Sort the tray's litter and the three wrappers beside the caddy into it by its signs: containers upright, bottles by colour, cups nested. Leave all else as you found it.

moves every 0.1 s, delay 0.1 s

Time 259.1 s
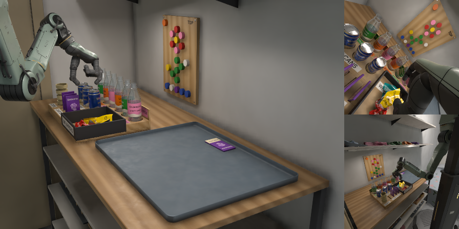C518 R420585614507596472587508550038t519517639i520596640m508553589r487549579e379570539

R539499464501501501500
R539499465501501501500
R541500465501500501500
R542502466502500500500
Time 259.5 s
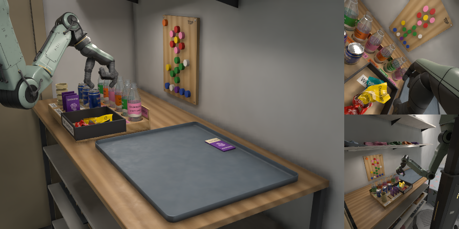C518 R440585596504597475586509549038t519517639i520596640m508553589r487549579e383573529

R542504468502500500500
R543506471502500500500
R545509474501501501500
R546511476501500501500
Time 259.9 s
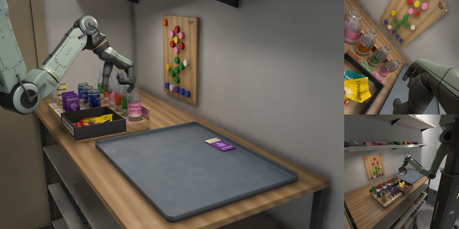C518 R460588584502597477586510549038t519517639i520596640m508553589r487549579e386574523

R547513478502500501500
R547514479502500501500
R547514479502500500500
R547515480503500500500
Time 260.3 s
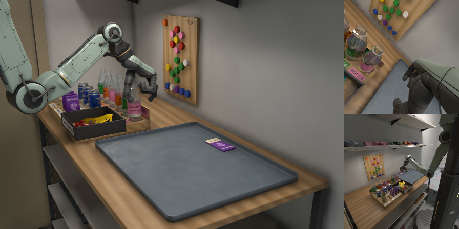C518 R478593575500598480586510550038t519517639i520596640m508553589r487549579e393572522

R547516480503499501500
R547516480503499501500
R547516480504500501500
R547516480504500501500
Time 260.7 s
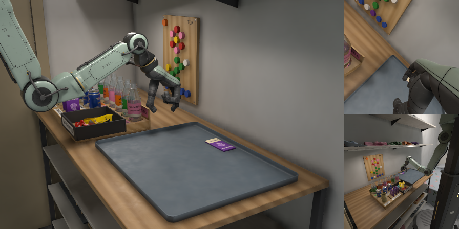C518 R501602565497599486585510551038t519517639i520596640m508553589r487549579e404570521

R547516480504499501500
R547517480504499501500
R546518479504499501500
R544519480504500500500
